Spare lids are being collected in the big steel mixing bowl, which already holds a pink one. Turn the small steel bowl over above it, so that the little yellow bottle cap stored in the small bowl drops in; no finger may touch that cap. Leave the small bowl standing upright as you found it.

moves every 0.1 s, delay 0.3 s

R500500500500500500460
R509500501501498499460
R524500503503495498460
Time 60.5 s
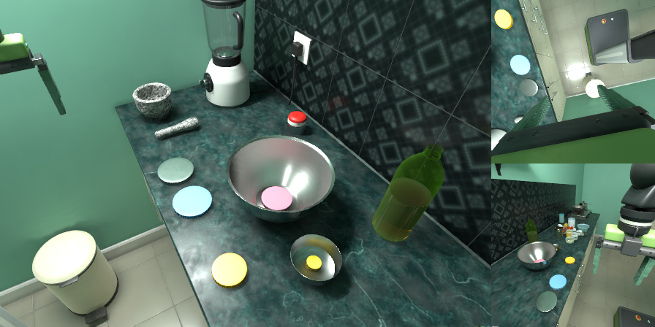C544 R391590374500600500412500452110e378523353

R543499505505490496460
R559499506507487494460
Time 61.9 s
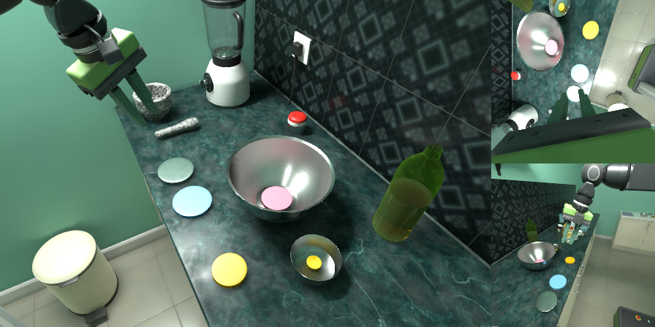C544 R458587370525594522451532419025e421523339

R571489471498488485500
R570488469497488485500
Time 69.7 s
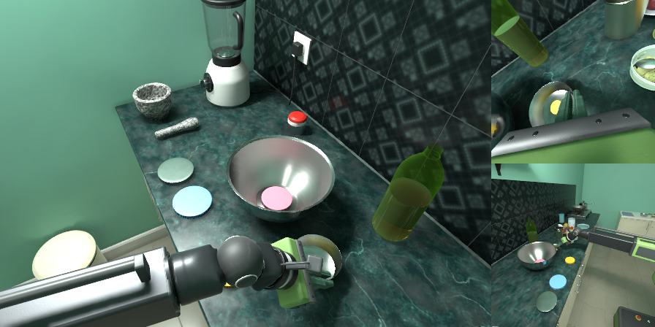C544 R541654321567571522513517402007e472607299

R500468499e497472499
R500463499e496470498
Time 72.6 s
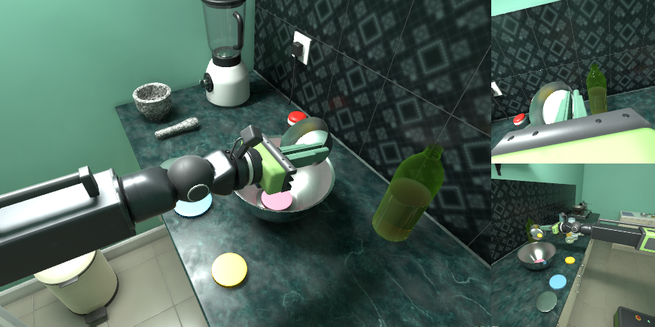C544 R534598366587516546547496412007e453587325

R474498547496493496500
R483499531487493491500
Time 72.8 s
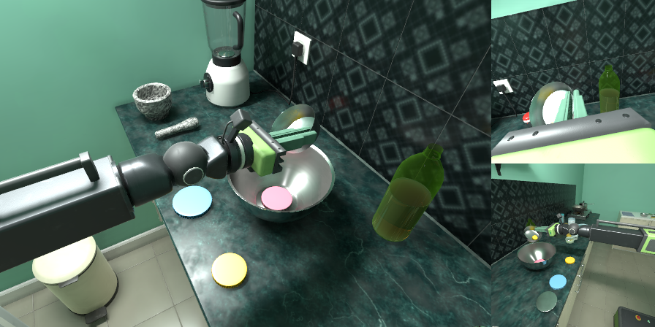C544 R530597376585515550551494414007e450587332

R491499515475493483500
R497499505463492474500
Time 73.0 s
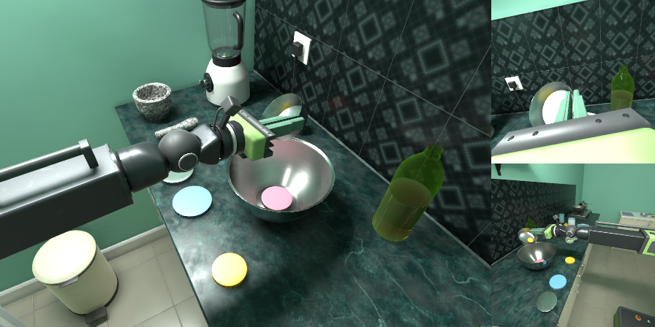C544 R525596386583514553555491417007e448587338

R499499501454491468500
R500499500449491464500
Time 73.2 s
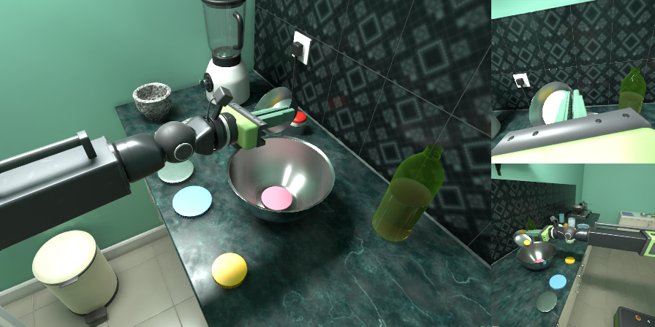C544 R522596391582514555557482420007e446587340

R500500499447491463500
R500499499447491462500
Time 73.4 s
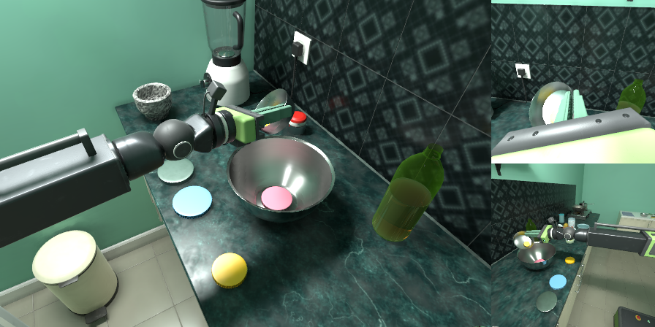C544 R522596392582514556556457429007e446587340

R500499499447491462500
R500499500447491462500
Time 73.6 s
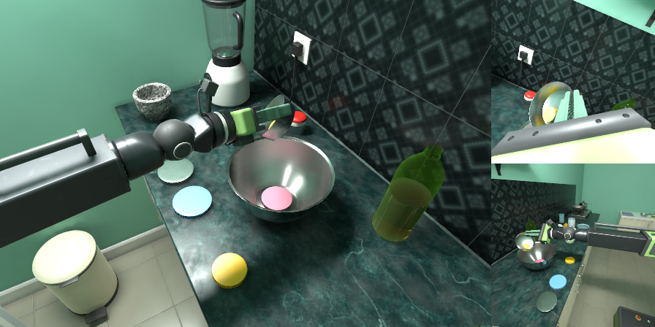C544 R522596392582514556550435443007e446587340

R500500500447491462500
R500500500446490462500
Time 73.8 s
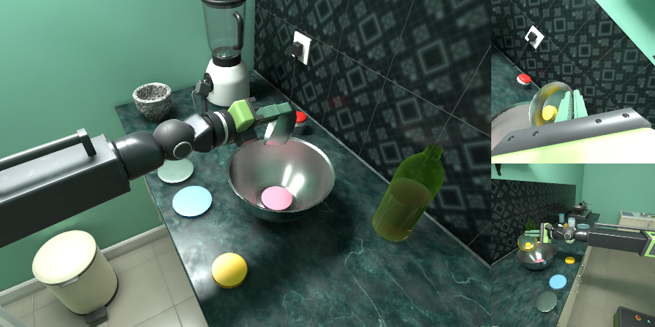C544 R522596392582514556532408476007e446587340

R500500499446490462500
R501500499448491463500
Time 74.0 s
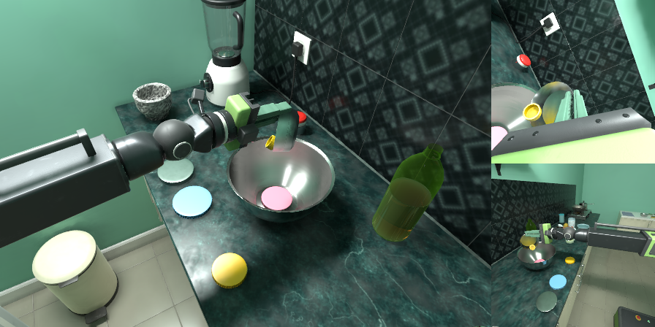C544 R522596391582514556518402499007e446587340

R500500500451491465500
R500499500457492469500
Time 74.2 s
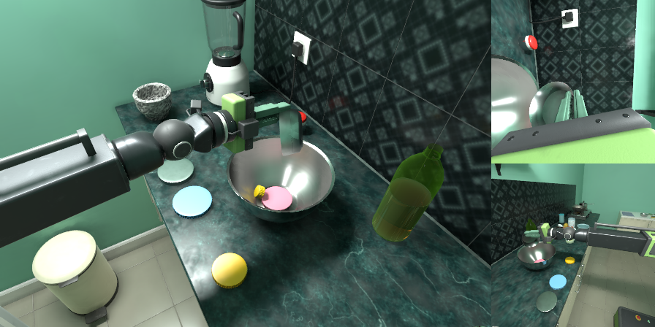C544 R522596392582514556496404529007e446587340

R500499500465494475500
R500499499477496483500
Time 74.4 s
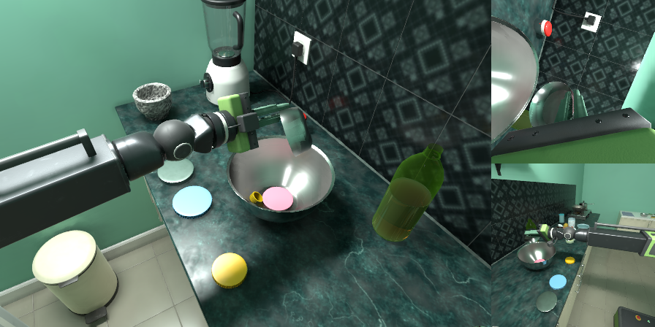C544 R522596391581514556475420555007e447587340

R500500500
hold
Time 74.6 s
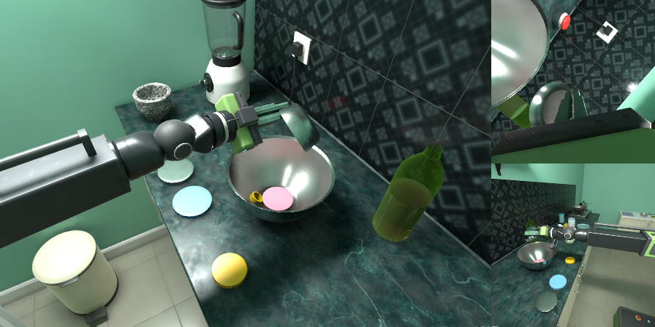C544 R522596392581514557457449574007e447587340

hold
hold
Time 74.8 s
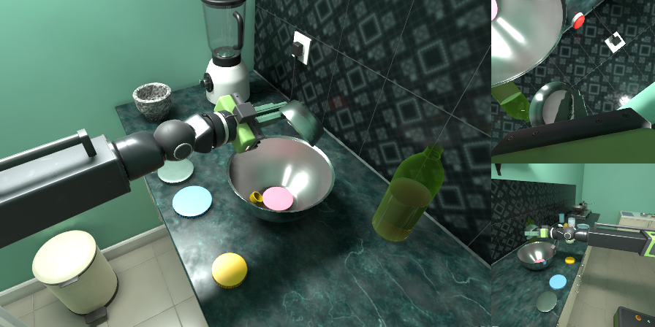C544 R522596391581514556452461579007e447587340

hold
R500500499511502507500
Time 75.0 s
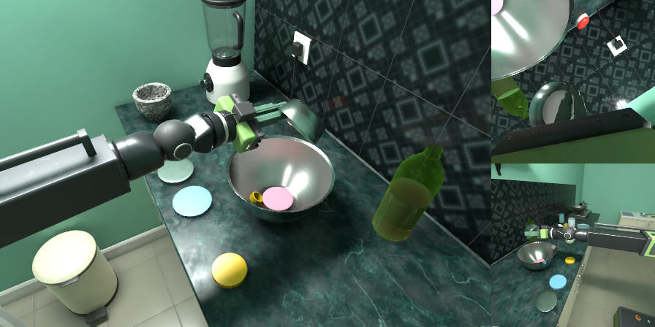C544 R522596392581514556451465580007e447587340

R500500499523504516500
R500499499538507527500
R500499500549508534500
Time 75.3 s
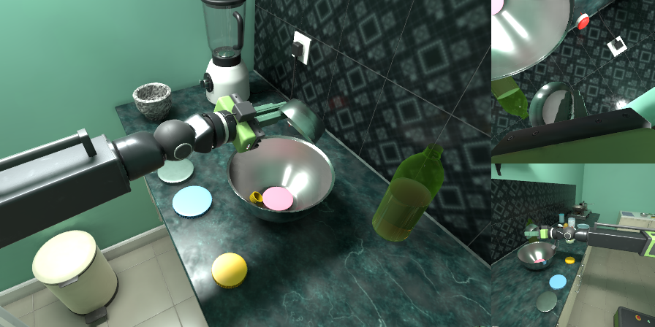C544 R522596392581514557451465580007e447587340

R500499500555510539500
R500500500558510541500
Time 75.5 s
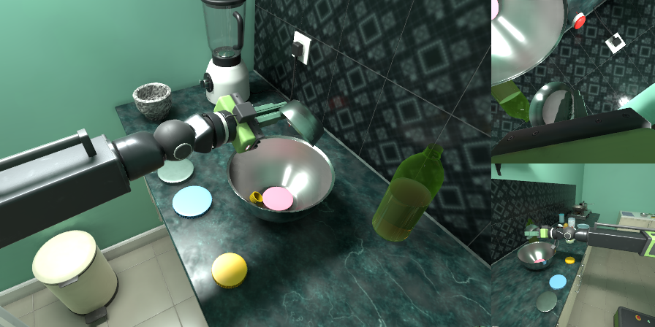C544 R522596391581514557457449575007e447587340

R500500500559510541500
R500500499559510541500
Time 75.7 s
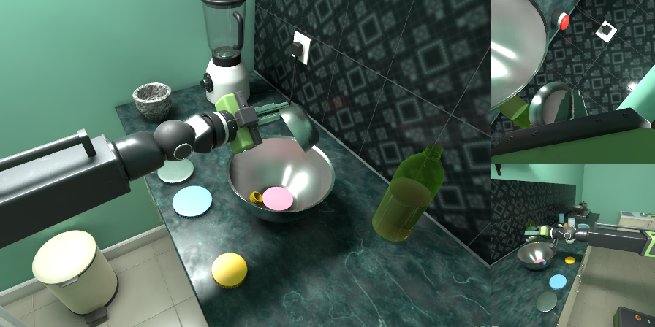C544 R522596391581514557468430563007e447587340

R500500499559511541500
R500500499559511542500
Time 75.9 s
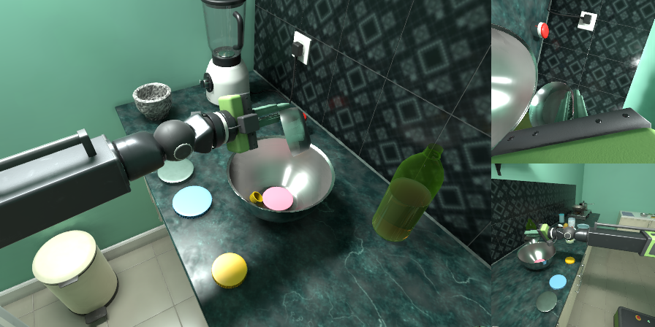C544 R522596392581514557495405530007e447587340

R500500500559510542500
R500500500559510541500
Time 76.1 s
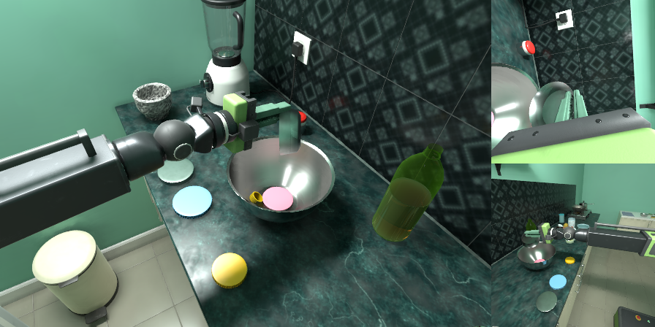C544 R522596392581514557519402497007e446587340

R500500500557510540500
R502500498553510537500
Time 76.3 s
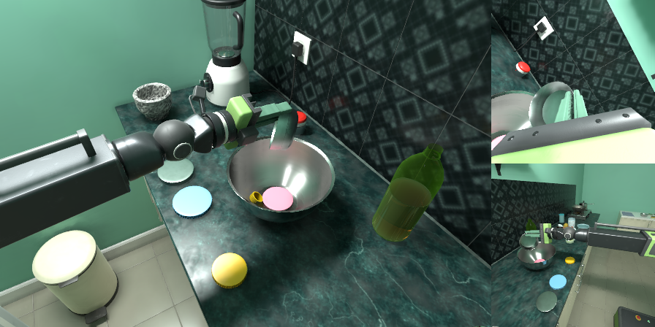C544 R522596391582514556539415464007e446587340

R508500486538509527500
R516501471522507515500
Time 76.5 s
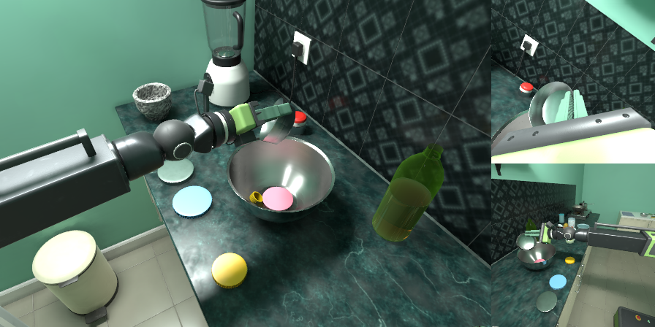C544 R522596391582514556553443437007e446587340

R523501455510507507500
R528502445505508504500
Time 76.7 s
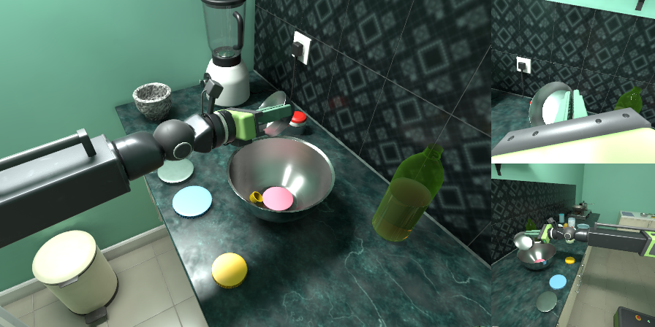C544 R522596391582514556557476422007e447587339

R530503438504509504500
R530505435503509504500
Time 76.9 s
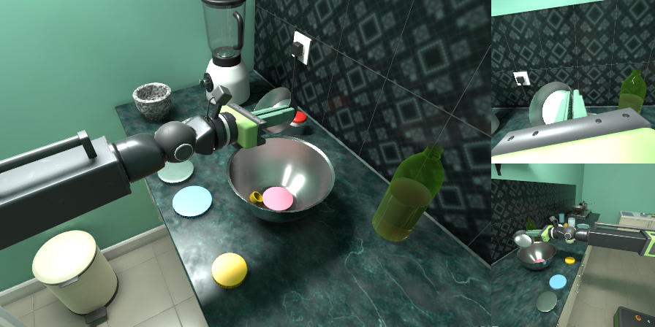C544 R524596388583514555556488418007e448587338

R528507433503509505500
R526510433503509506500
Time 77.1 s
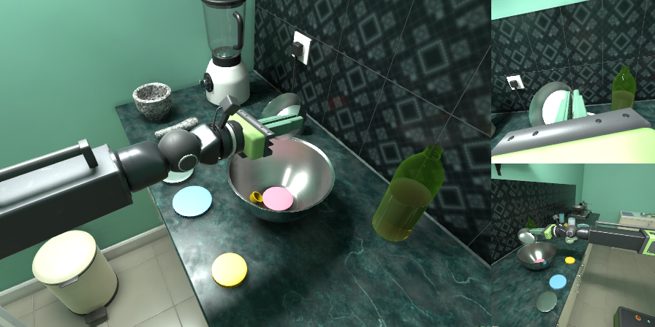C544 R528597380584514552553492416007e450587332

R523514433503510508500
R520518433503510510500
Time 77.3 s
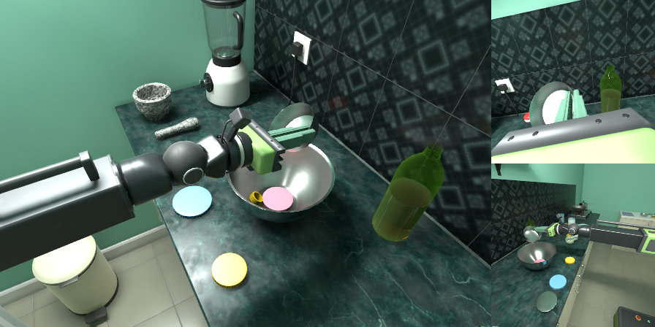C544 R533597369586515548549495413007e453587325

R517524434502510513500
R514530436502510515500
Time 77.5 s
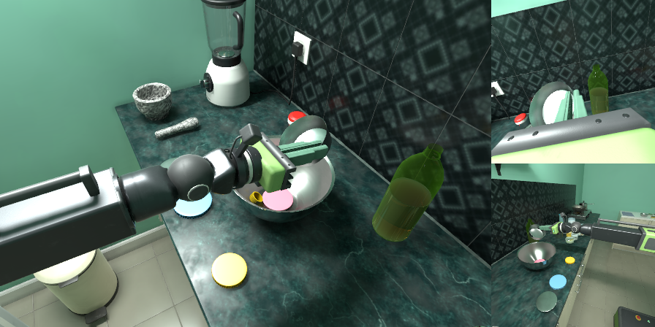C544 R538599356588518543544499410007e457587315

R509537445502510518500
R504542454501509521500
